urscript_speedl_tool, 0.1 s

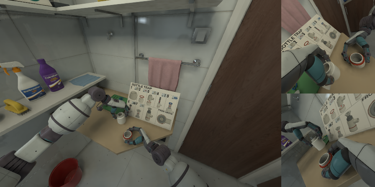R -87 635 377, -95 31 10, 11 0 99, 58, tips 23 18 153, 31 96 154, 6 97 154. L -151 546 492, 0 100 1, -92 0 -40, 55, tips 21 -18 153, 34 -93 154, 9 -94 154. Base. Camera 661, 0 57 82, 100 0 0

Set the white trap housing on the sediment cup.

speedl(in_tool([0.000, 0.000, 0.000, 0.00, 0.00, 0.00]), a=5) # right
rq_move(162) # right
set_thumb([0.000, 0.000, 0.000]) # right
set_index([0.000, 0.000, 0.000]) # right
set_middle([0.000, 0.000, 0.000]) # right
speedl(in_tool([0.222, -0.011, -0.045, 0.01, 0.00, -0.26]), a=5) # left
rq_move(168) # left
set_thumb([0.000, 0.000, 0.000]) # left
set_index([0.000, 0.000, 0.000]) # left
set_middle([0.000, 0.000, 0.000]) # left
set_base([0.000, 0.000, 0.00])
